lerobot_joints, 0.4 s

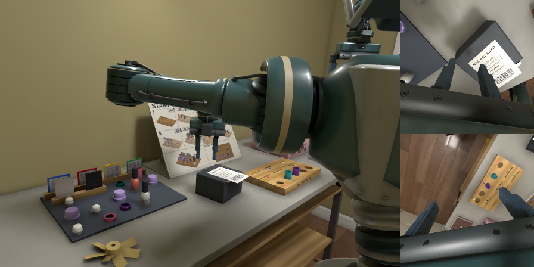R joints 132 23 -101 89 -52 97 -115, 411 -68 379, 0 0 -100, 0 100 0, 110. L joints 111 80 -114 119 -89 84 38, 368 360 130, 2 -1 -100, 0 -100 1, 41. Torso joints 371. Base. Camera -482 317 414, 97 8 -24, 9 -99 5
{"right_j1.pos": 131.8, "right_j2.pos": 22.8, "right_j3.pos": -101.0, "right_j4.pos": 89.2, "right_j5.pos": -51.9, "right_j6.pos": 96.8, "right_j7.pos": -115.0, "right_grip.pos": 100, "left_j1.pos": 110.6, "left_j2.pos": 80.4, "left_j3.pos": -113.9, "left_j4.pos": 119.5, "left_j5.pos": -89.0, "left_j6.pos": 84.2, "left_j7.pos": 38.4, "left_grip.pos": 38, "t1.pos": 371.1, "forward.pos": 0.0, "left.pos": 0.0, "turn_left.pos": 0.0}

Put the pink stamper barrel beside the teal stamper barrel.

{"right_j1.pos": 131.7, "right_j2.pos": 22.7, "right_j3.pos": -101.0, "right_j4.pos": 89.2, "right_j5.pos": -51.9, "right_j6.pos": 96.8, "right_j7.pos": -115.0, "right_grip.pos": 100, "left_j1.pos": 109.9, "left_j2.pos": 91.8, "left_j3.pos": -109.6, "left_j4.pos": 106.3, "left_j5.pos": -90.6, "left_j6.pos": 90.1, "left_j7.pos": 33.2, "left_grip.pos": 38, "t1.pos": 371.1, "forward.pos": 0.0, "left.pos": 0.0, "turn_left.pos": 0.0}
